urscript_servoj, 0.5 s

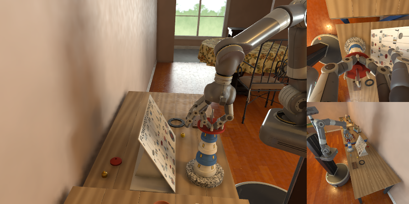R joints -32 8 31 106 -28 74 22, 307 418 298, 6 5 -100, 92 38 8, 3, tips 0 -14 174, 30 95 176, 0 12 177, -30 95 176. Torso joints 646. Base. Camera 72 1185 759, 50 -75 -43, -83 -56 1
servoj([-0.5565, 0.1457, 0.5427, 1.8441, -0.4810, 1.2989, 0.3914])
rq_move(250)
set_thumb([0.000, -0.014, 0.174])
set_index([0.030, 0.095, 0.176])
set_middle([0.000, 0.012, 0.177])
set_ring([-0.030, 0.095, 0.176])
set_torso([0.646])
set_base([0.000, 0.000, 0.0000])

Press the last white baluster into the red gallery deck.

servoj([-0.6042, 0.1996, 0.5433, 1.8240, -0.5809, 1.3352, 0.4568])
rq_move(255)
set_thumb([0.000, 0.010, 0.162])
set_middle([0.000, -0.027, 0.153])
set_ring([-0.030, 0.096, 0.176])
set_base([0.000, 0.000, -0.0002])
